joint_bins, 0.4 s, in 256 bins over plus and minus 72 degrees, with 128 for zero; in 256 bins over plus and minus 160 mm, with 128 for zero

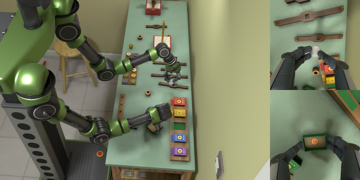R joints -26 24 69 39 -105 76, 512 59 780, 0 0 -100, 71 -70 0, 60, tips 0 -39 145, 12 39 147, -12 39 147. L joints 19 18 89 23 -74 145, 616 362 849, 0 0 -100, 96 -28 0, 15, tips 0 15 145, 12 -16 147, -12 -17 147. Torso joints 610. Base. Camera 485 -885 2259, -5 63 -77, 100 7 0

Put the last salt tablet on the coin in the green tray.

130 126 141 130 121 137 144 128 123 128 128 132 128 128 132 128 110 115 144 126 126 131 0 128 128 128 128 128 128 128 128 128 128 128 128 128
